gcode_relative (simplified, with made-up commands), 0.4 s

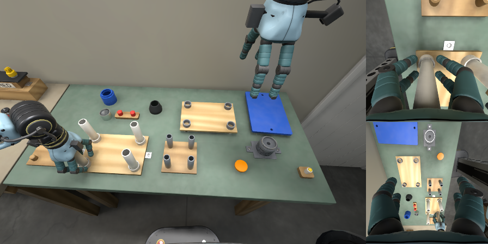R 426 -176 331, 0 0 -100, -100 9 0, 112, tips 19 -66 131, 19 66 131, -19 66 131, -19 -66 131. L 363 321 42, 0 1 -100, 100 -9 0, 35, tips 19 25 132, 19 -26 131, -19 -25 131, -19 25 130. Base. Camera 127 -2 556, 60 -2 -80, -4 -100 0

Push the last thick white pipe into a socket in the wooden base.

T1 G91 G1 X-0.8 Y-1.6 Z0.1
T2 G91 G1 X-1.3 Y-1.2 Z-6.3 A0.0 B0.0 C0.0 S35.1
T2 M100 (ring) 0.0 0.3 1.0
